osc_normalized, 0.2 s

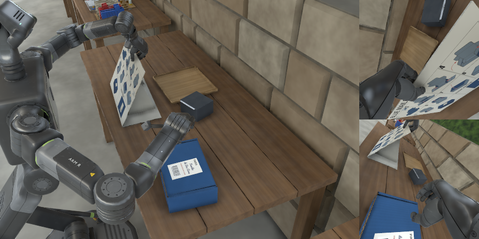R 483 -152 182, 11 23 -97, 42 87 26, 36, tips 15 21 124, 20 72 125, 4 73 126, -13 73 122, -27 75 109. L 456 389 244, -31 43 -85, -92 8 38, 0, tips 15 -37 125, 21 -50 126, 4 -51 125, -13 -51 122, -28 -52 110. Base. Camera 207 -1046 973, 24 76 -61, 94 -34 -6

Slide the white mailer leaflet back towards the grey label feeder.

[0.000, 0.000, 0.000, 0.000, 0.000, 0.000, 0.25, 0.000, 0.000, 0.000, 0.000, 0.000, 0.000, 0.000, 0.000, 0.000, 0.000, 0.000, 0.000, 0.000, 0.000, 0.000, 0.000, -0.084, -0.011, 0.000, 0.000, 0.000, 1.00, 0.000, 0.000, 0.000, 0.006, -0.001, 0.001, 0.000, 0.000, 0.000, 0.004, -0.001, -0.008, 0.000, 0.000, 0.000, 0.000, 0.000, 0.000]
